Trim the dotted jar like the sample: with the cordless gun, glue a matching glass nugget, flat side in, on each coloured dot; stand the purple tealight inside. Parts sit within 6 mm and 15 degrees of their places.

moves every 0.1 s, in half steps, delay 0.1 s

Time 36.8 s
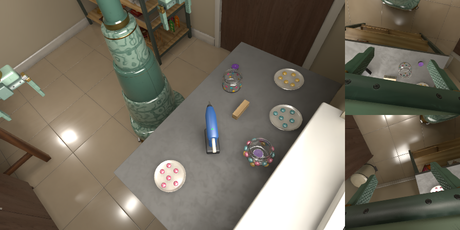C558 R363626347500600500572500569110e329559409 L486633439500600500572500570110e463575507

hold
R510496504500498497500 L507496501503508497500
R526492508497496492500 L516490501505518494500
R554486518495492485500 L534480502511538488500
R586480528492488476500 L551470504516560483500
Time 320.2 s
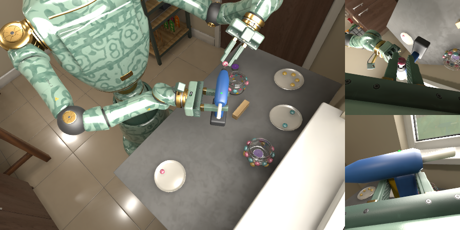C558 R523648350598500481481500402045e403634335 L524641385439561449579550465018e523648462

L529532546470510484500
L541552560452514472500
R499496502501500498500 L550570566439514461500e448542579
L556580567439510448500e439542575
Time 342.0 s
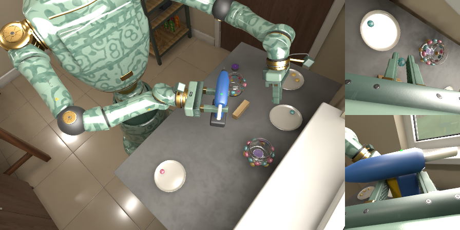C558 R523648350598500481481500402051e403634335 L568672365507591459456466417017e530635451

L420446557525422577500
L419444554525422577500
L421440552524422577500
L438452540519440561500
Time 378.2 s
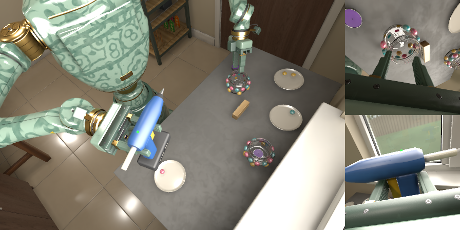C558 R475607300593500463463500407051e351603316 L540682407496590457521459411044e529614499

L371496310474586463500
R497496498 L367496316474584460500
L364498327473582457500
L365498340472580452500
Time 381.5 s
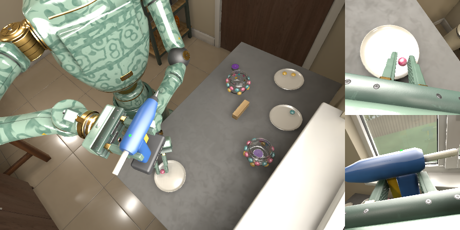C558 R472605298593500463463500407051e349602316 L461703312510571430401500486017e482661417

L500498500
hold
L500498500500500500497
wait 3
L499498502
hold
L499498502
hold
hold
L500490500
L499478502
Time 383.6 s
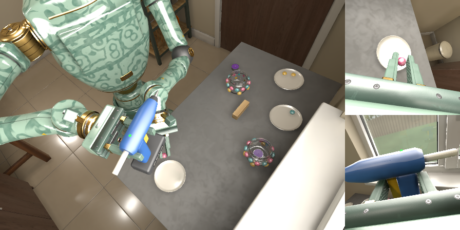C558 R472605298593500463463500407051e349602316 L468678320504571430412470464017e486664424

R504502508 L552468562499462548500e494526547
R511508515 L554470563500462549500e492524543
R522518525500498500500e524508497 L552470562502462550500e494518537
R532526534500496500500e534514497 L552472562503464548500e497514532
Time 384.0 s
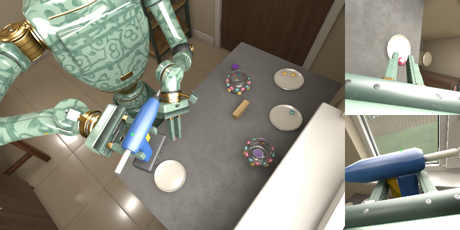C558 R474606299593500463463500407051e350603316 L479670333498571429440443444017e486669434

R545536548500494500500e546526497 L552472562504464547500
R555544557500494500500e559536499 L552470562506462548500
R561548563500494500500e565542504 L552468562506462548500
R561552566500494500500e568544508 L552472562508464549500
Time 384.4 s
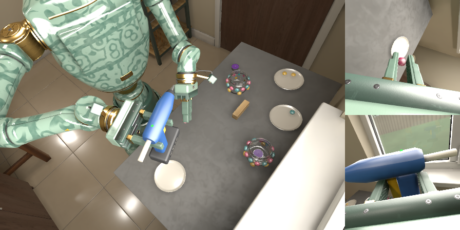C558 R483614308594500466466500406051e360608315 L490664346492571430479430432017e486671440

R562552569500494500500e569544513 L552472562509464547500
R562552569500492500500e568546518 L552470562509464547500
R562550569500492500500e569544523 L552468562510464548500
R562554569500492500500e568544528 L552470562513462548500
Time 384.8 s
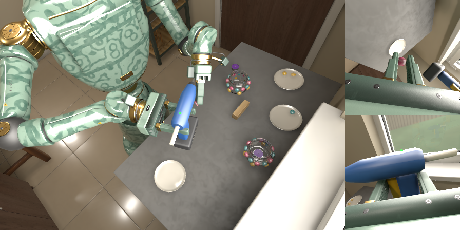C558 R497625322596500471471500404051e375617318 L501657359486571431522434428017e493670446

R563552567500494500500e568542532 L552468562512464547500
R560554568500494500500e566540538 L551468564512464547500
R560552565500492500500 L551470564514464546500
R555546562500492500500 L552470562514464546500
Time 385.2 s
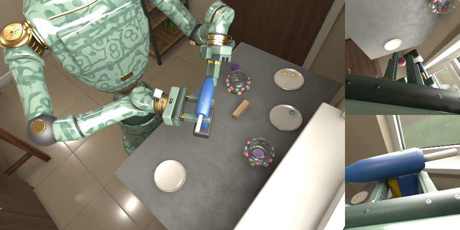C558 R510637336597500475475500403051e390627325 L513651372480571432560454435017e506665456

R545540551500494500500 L550470561516464545500
R535532541500496500500 L546470556517466543500
R524522529 L536474539514472536500e533460540
R515512517500498500500 L521480519511480527500
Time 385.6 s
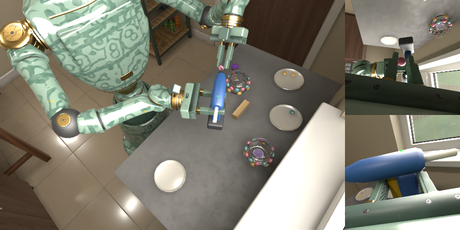C558 R521646347598500480480500402051e400633333 L523645385475571434586485451017e517654471

R507504507 L505488496506488516500
L494494481
L490498479
R497498501 L491498484500500500500
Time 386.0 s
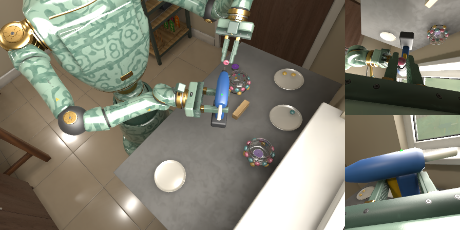C558 R523648350598500480480500402051e402635335 L526642385472571435592500460017e520651472

L496498492
hold
hold
hold
L503500502
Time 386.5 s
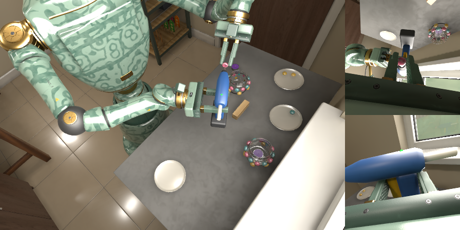C558 R523648350598500480480500402051e402635335 L525642383472571435592500460018e521651470

R499496502500500500490 L507502505
R499496502500500500490
R499498502500500500490
hold
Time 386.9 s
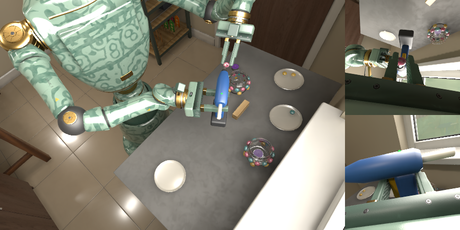C558 R523648350598500480480500402045e402635335 L526642384472571435592500460018e521651470

hold
hold
R499498502500500500510 L502500508
R499498502500500500504 L508502517498500499500
L520516535493504493500e480520522
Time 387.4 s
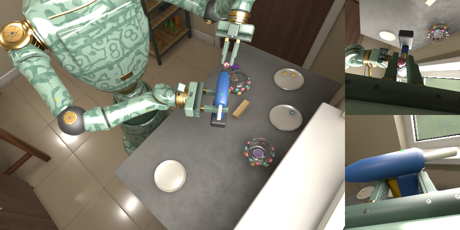C558 R523648350598500480480500402055e402635335 L526642384472571435592500460018e521651471

L532532549487510487500e462536527
L544554559481516478500e441554525
L552570565476518471500e427562515
L557582568475520466500e421562502
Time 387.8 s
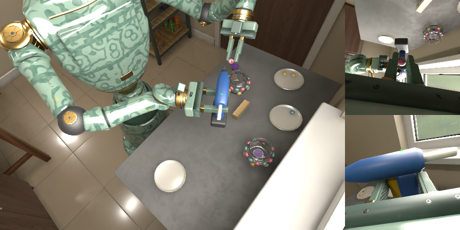C558 R523648350598500480480499402050e402635335 L533649393474567431588487454018e513658476

L561586571474520460500e427554486
L561588571475518459500e437542476
L561588571475516459500e452532467
L557580566478514461500e472520464
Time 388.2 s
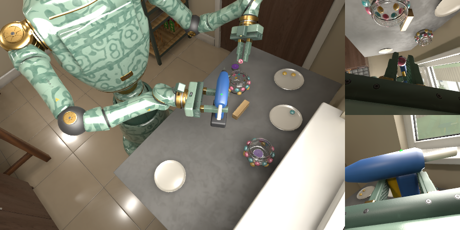C558 R523648350598500480480500402050e402635335 L546666408480558421573456448018e498669475

L551574557482512463500
L535554541488508472500
L521534526492506480500
L510516514
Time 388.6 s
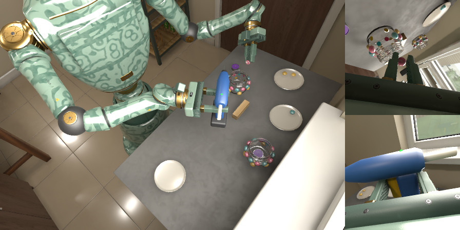C558 R523648350598500480480500402050e402635335 L557681420486551415555433451018e494672468

hold
hold
hold
L499508497
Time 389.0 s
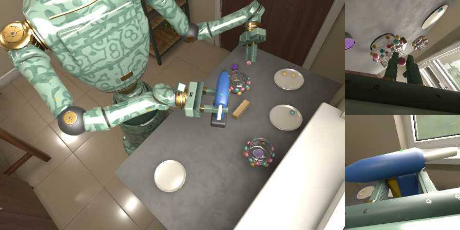C558 R523648350598500480480499402050e402635335 L558683422487550415551430451018e494672468

L499522494
L496542492498502499500
L493554488e489504463
L489548485e487506462
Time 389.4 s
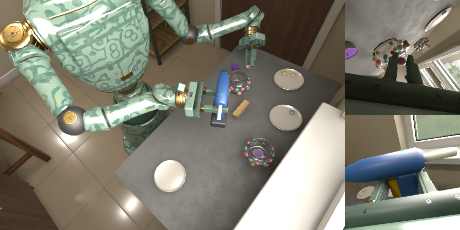C558 R523648350598500480480499402050e402635335 L558690420486550414551429451018e493672465

L484534481
L484518484
L487506487
L491500492
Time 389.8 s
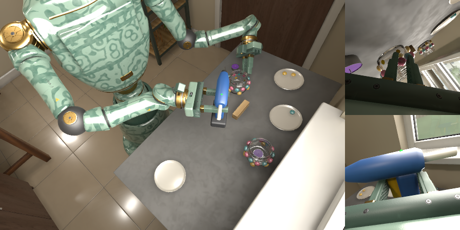C558 R523648350598500480480500402050e402635335 L555696417487550414551429451018e490674459

L492500494
L493498495
L495498497500502500500
L495498497
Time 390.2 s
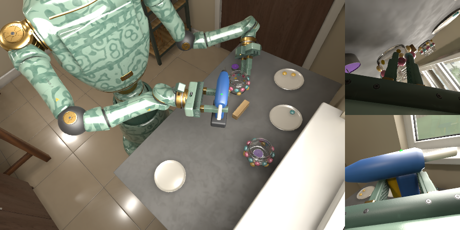C558 R523648350598500480480499402050e402635335 L554697415486550414551429451017e488674458

L497498498500500500510
L497498498500500500506
L497498498
hold
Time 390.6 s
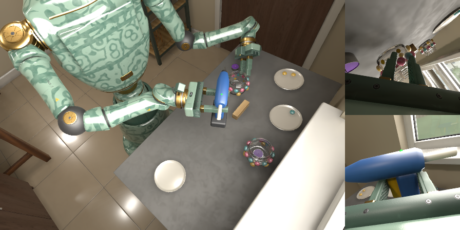C558 R523648350598500480480499402050e402635335 L553697415486550415550429450023e488674458

hold
L497498501
hold
hold
hold
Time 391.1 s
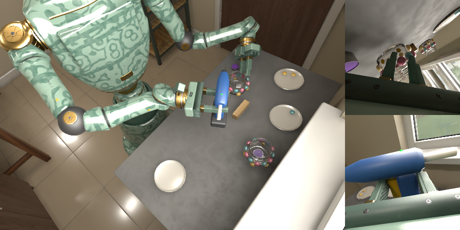C558 R523648350598500480480499402050e402635335 L553696414486550414550429450023e488675458

R497494491 L502500504
R494490477500502500500 L505498506
R491486460 L511494512
R488482450501504498500 L516488519499500497500
R488478443501504498500 L520468521501498491500e512494511
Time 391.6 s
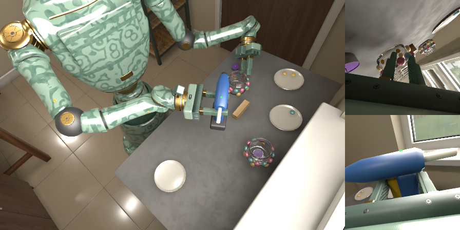C558 R522647345598500480480499402050e401633333 L554696416486550414550429450023e489674459

R487480445500504500500 L522444517501496484500e510496507
R489484456500504500500 L527432499502494472500e505498489
R493490471 L534434479504492459500e501498460
R497492486 L544452453510492446500e492492412
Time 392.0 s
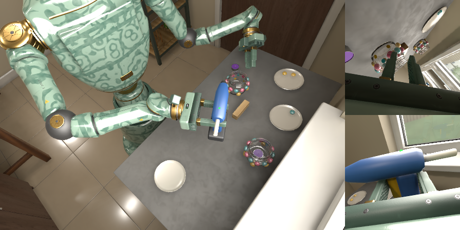C558 R520643334597500477477500403050e397630329 L559686419494552415543424451023e491673460

L552476431517490436520
L557492418526490430500
L557500413536490430500
L559500414545492434500
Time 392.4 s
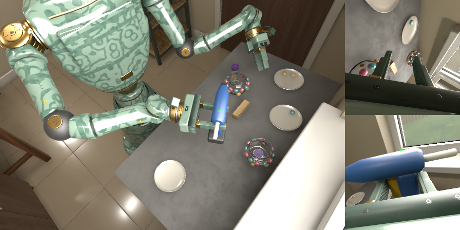C558 R519643332597500476476500403050e396629329 L570680405524557422511418443043e488671440

L558502416552494439500
L557502418559496446500e503486471
L554504418563496454500e519476465
L547510421563498465500
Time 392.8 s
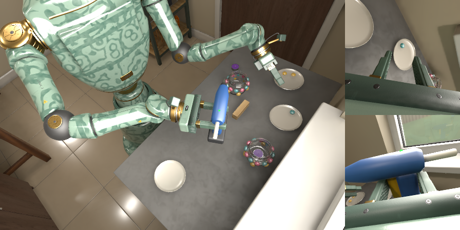C558 R519643332597500476476500403050e396629329 L582680388554565446483446418044e485669431

L541518429561500474500
R499498502 L534530443550500483500
L525540457536500490500
L516538472522500496500
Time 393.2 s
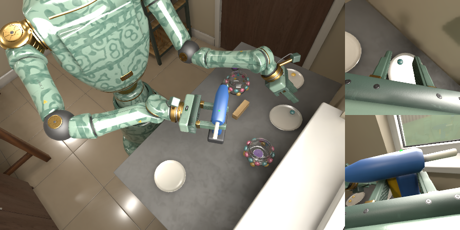C558 R519643332597500476476500403050e396629329 L592684372567570475477489403043e494660424

L509528484513502499500
L503516495
hold
L497502501
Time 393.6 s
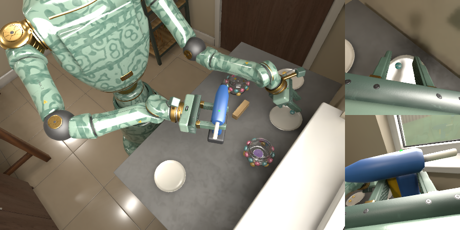C558 R519643332597500476476500403050e396630329 L594690368569571483476500403043e499655421

hold
hold
hold
L498508503500492500480
L498516503500484500500
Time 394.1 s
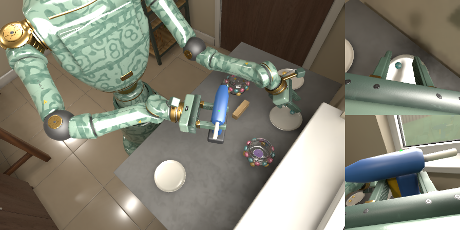C558 R519643332597500476476500403050e396630329 L594691368569571483476500403041e499655422

L499528502500474500500
L501536503501468498500
L498538503501474498500
L498532503500484500500
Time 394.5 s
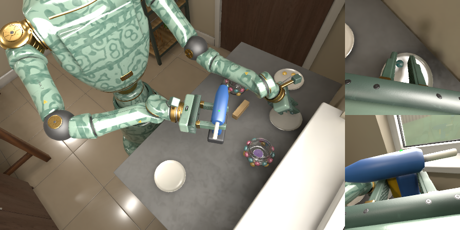C558 R519643332597500476476500403050e396630329 L594698369571571497495501400023e500651418

L499522502
L499512502
L499506502500500500500
hold
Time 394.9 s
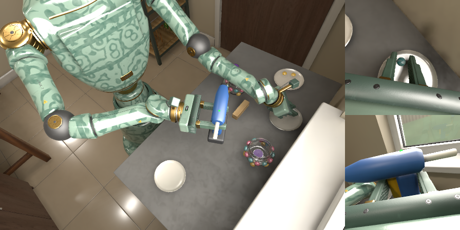C558 R519643332597500476476500403050e396629329 L594702369571571500500500400023e503648416

hold
hold
L499498502500500500491
hold
hold
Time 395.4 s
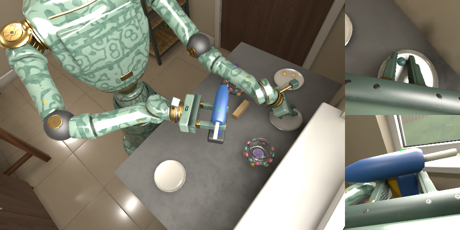C558 R519643332597500476476500403050e396630329 L594702369571571500500500400018e503648416

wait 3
L500490500
L500476500498498499500
L494452501491492496500
L488428504480482494500
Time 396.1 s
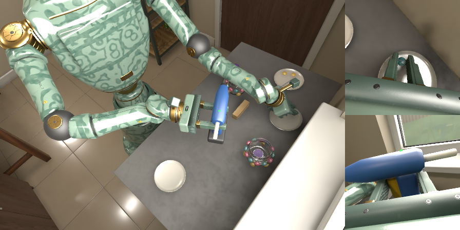C558 R519643332597500476476500403050e396630329 L594700369571571500501500400018e502648416

L480410508466468489500e444528486
L474406514452454482500
L465418520436448473500
L458430522424450465500
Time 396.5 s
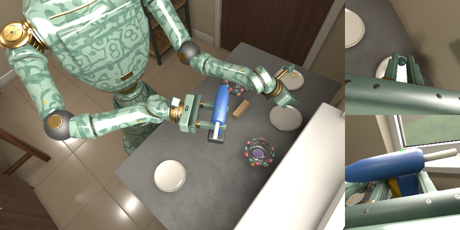C558 R519643332597500476476500403050e396630329 L590683370576565500521475405018e491655415

L455440523418464461500
L454446522417480458500e423564559
L449452518423498464500e436564580
L447456517429514473500
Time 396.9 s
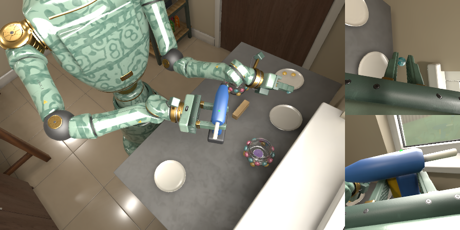C558 R519643332597500476476500403050e396630329 L581670375591540491528423443018e474666421

L445456516438528484500
L444456515446536494500
L442458514455542506500e511532619
L439462514463548516500e537522627
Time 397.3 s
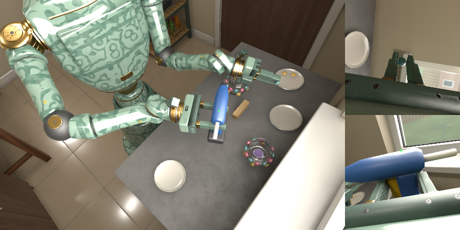C558 R519643332597500476476500403050e396630329 L570661378591519462512403481018e465676440

L438466513474550528500e552508618
R499498502 L435468514481548535500e559496601
R500500510 L432468514488544543500e564486583
R501504523 L432470519494540547500
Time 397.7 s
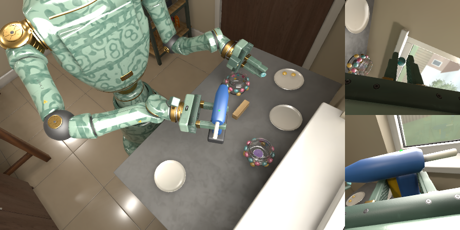C558 R519643332597500476476500403050e396630329 L557654381569521431526404496018e474678463

R506508541500498500500 L432470521502538550500
R510514553500496500500 L432472521507534553500
R513514560500496500500 L434472522513528555500
R509514557500496500500 L435472524518522556500
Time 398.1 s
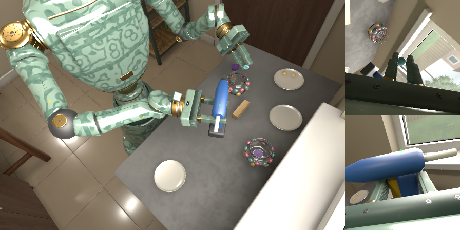C558 R521645340597500478478500403050e399632331 L542648386537540417556418486018e489673475

R507510546500496500500 L441474515518518548500
R505506532 L450480502516514540500
R500502514 L463488487512508525500
R499500504501498498500 L474494477505504513500
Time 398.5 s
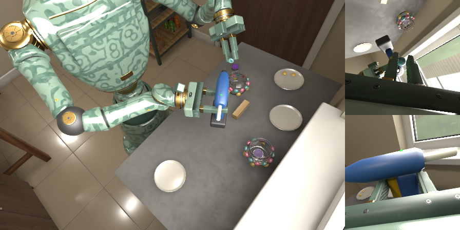C558 R523647350598500480480500402050e402635335 L530643388510558419577444469018e507661482

L484496477
R498496499500500500500 L491496482
hold
hold
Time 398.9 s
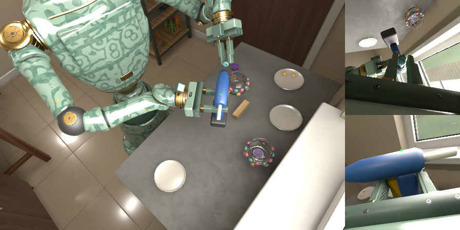C558 R523648350598500481481500402050e402635335 L526642384505561421579450466018e512658479

hold
L500498500
R499498502500500500490 L500496500
R499498502500500500490
R499498502500500500490
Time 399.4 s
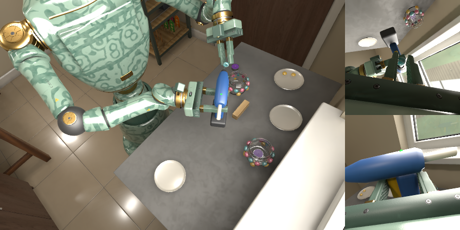C558 R523648350598500480480500402050e402635335 L526642384505561421579450466018e512658479

R500496500500500500490
R500496500501500498490
R499498502501500498490
hold
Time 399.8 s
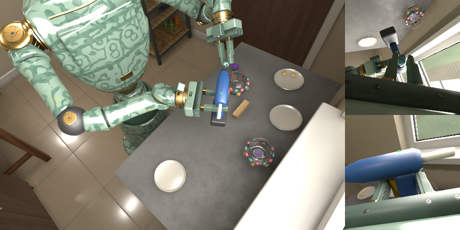C558 R523648350598500480480500402044e402635335 L526642384505561421579450466018e512658479

hold
hold
R500498500500500500510 L503500507
R500498500500500500505 L508502517
L514514536496502499500e467520526
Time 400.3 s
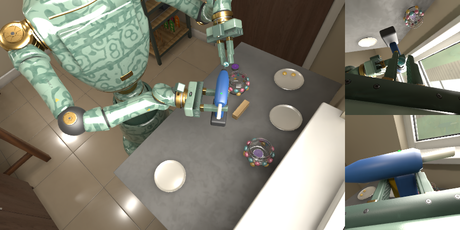C558 R523648350598500480480500402055e402635335 L526642384505561421579450466018e512658479

Re502492497 L521530551491504499500e442536535
L529552564488504497500e412548539
L537570574486504495500e392552533
L539582580484498491500e383550522
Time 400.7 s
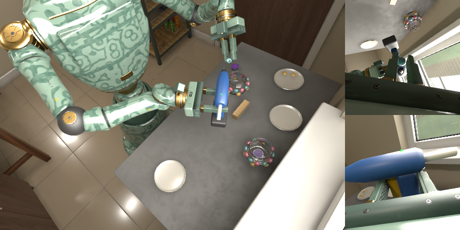C558 R523648350598500481481500402051e402634335 L531648394503556417578447467018e501664487

L541586582486492488500e387542510
R497498501 L544588581494486484500e399532499
L544588581500482483500e413522489
L542584577505480482500e428518485
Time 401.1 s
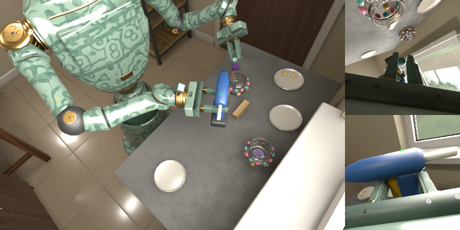C558 R523648350598500481481500402051e402634335 L540665411511547413574438475018e478673489

L537574569510480482500e445514482
L528556551511484488500
L519536532508488491500
L509518516
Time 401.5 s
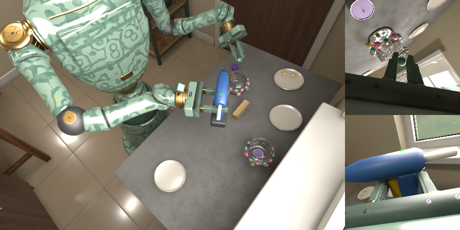C558 R523648350598500481481500402051e402634335 L548681425527549417570431482018e466676487

hold
hold
hold
hold
L498508496
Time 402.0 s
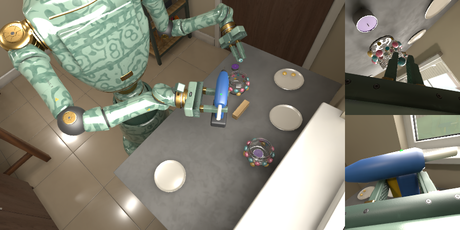C558 R523648350598500480480500402051e402634335 L550683427531550419569429482018e464676486

L496522492
L495542487
L494554481e482510463
L491548477e483510461
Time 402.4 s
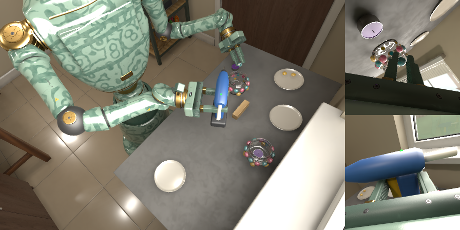C558 R523648350598500480480500402051e402634335 L549690425531550419569429482018e462677484

L491536474e487506469
L491520477e490504479
L494506481e496502485
L495500487e497502491
